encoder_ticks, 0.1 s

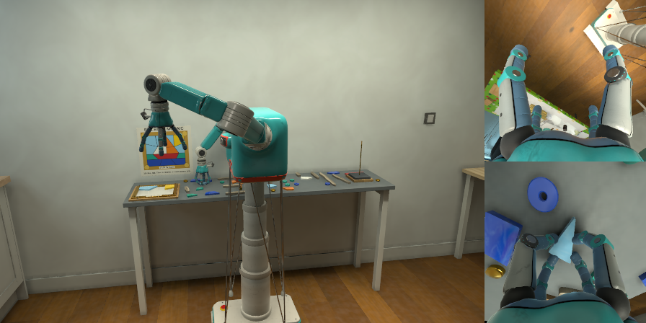R joints 12 89 -60 93 85 -42 -68, 251 -590 12, -2 0 -100, 22 98 -1, 30, tips 0 -23 123, 22 0 122, 0 20 122, -24 0 123. L joints 91 92 -62 100 -68 110 -57, 389 428 485, 0 0 -100, 0 -100 0, 126, tips 0 73 123, 73 0 123, 0 -73 123, -73 0 123. Torso joints 553. Base. Camera 269 1600 738, -12 -96 -26, -99 13 -2
2182,3059,1364,3109,3016,1571,1274,30,0,-23,123,22,0,122,0,20,122,-24,0,123,3088,3091,1337,3181,1273,3295,1402,126,0,73,123,73,0,123,0,-73,123,-73,0,123,553,0,0,2048

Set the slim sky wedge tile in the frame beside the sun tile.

2184,3059,1364,3109,3017,1568,1274,15,0,-12,118,7,0,116,0,8,117,-9,0,117,3088,3091,1337,3181,1273,3295,1402,126,0,73,123,73,0,123,0,-73,123,-73,0,123,553,0,0,2048
